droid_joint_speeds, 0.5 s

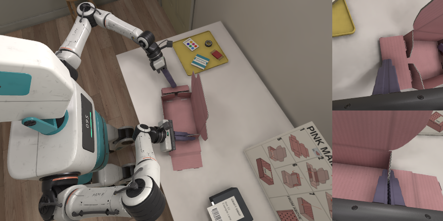R joints 118 10 -132 121 -135 73 132, 527 -79 19, 81 -8 -59, -9 -100 0, 2. L joints 99 69 -102 112 -77 47 39, 503 204 33, 36 -53 -77, -7 -84 54, 0. Torso joints 216. Base. Camera 401 -265 863, 4 38 -93, 98 -20 -4

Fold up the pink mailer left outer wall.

[0.01, 0.00, 0.00, 0.00, 0.01, 0.00, -0.01, 0.97, 0.16, -0.06, -0.09, 0.02, -0.20, 0.19, 0.13, 1.00, -0.003, 0.000, 0.000, 0.000]
